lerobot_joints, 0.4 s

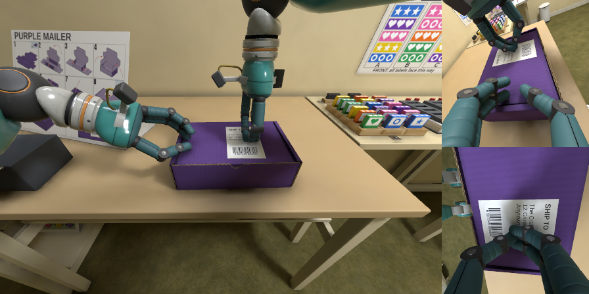R joints 82 33 -72 76 86 -88 57, 486 -66 846, -13 0 -99, 99 3 -13, 0, tips 0 -6 142, 12 -1 143, -12 -1 143. L joints 25 25 -10 100 77 -70 9, 466 75 851, 24 -84 -48, -92 -3 -40, 13, tips 0 15 145, 12 -16 146, -12 -15 147. Torso joints 477. Base. Head 0 38. Camera 193 0 1043, 79 0 -61, 0 -100 0
{"right_j1.pos": 82.1, "right_j2.pos": 32.7, "right_j3.pos": -72.4, "right_j4.pos": 75.7, "right_j5.pos": 86.0, "right_j6.pos": -87.5, "right_j7.pos": 57.0, "right_grip.pos": 0, "right_thumb_x.pos": 0.0, "right_thumb_y.pos": -5.8, "right_thumb_z.pos": 141.6, "right_index_x.pos": 11.5, "right_index_y.pos": -1.4, "right_index_z.pos": 143.4, "right_middle_x.pos": -11.5, "right_middle_y.pos": -1.2, "right_middle_z.pos": 143.4, "left_j1.pos": 24.6, "left_j2.pos": 25.1, "left_j3.pos": -9.6, "left_j4.pos": 99.7, "left_j5.pos": 77.0, "left_j6.pos": -69.8, "left_j7.pos": 8.6, "left_grip.pos": 11, "left_thumb_x.pos": 0.0, "left_thumb_y.pos": 15.0, "left_thumb_z.pos": 145.1, "left_index_x.pos": 11.5, "left_index_y.pos": -15.6, "left_index_z.pos": 146.4, "left_middle_x.pos": -11.5, "left_middle_y.pos": -15.3, "left_middle_z.pos": 146.6, "t1.pos": 477.2, "forward.pos": 0.0, "left.pos": 0.0, "turn_left.pos": 0.0, "pan.pos": 0.0, "tilt.pos": 38.0}

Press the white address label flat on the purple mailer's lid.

{"right_j1.pos": 79.9, "right_j2.pos": 35.8, "right_j3.pos": -72.3, "right_j4.pos": 87.7, "right_j5.pos": 84.8, "right_j6.pos": -87.6, "right_j7.pos": 65.4, "right_grip.pos": 0, "right_thumb_x.pos": 0.0, "right_thumb_y.pos": 3.6, "right_thumb_z.pos": 136.6, "right_index_x.pos": 11.5, "right_index_y.pos": -7.5, "right_index_z.pos": 140.4, "right_middle_x.pos": -11.5, "right_middle_y.pos": -7.3, "right_middle_z.pos": 140.2, "left_j1.pos": 24.6, "left_j2.pos": 25.0, "left_j3.pos": -10.0, "left_j4.pos": 99.4, "left_j5.pos": 76.1, "left_j6.pos": -69.6, "left_j7.pos": 8.4, "left_grip.pos": 21, "left_thumb_x.pos": 0.0, "left_thumb_y.pos": 28.5, "left_thumb_z.pos": 148.3, "left_index_x.pos": 11.5, "left_index_y.pos": -15.9, "left_index_z.pos": 146.5, "left_middle_x.pos": -11.5, "left_middle_y.pos": -15.0, "left_middle_z.pos": 146.2, "t1.pos": 476.4, "forward.pos": -0.2, "left.pos": 0.0, "turn_left.pos": 0.0, "pan.pos": 0.0, "tilt.pos": 38.0}
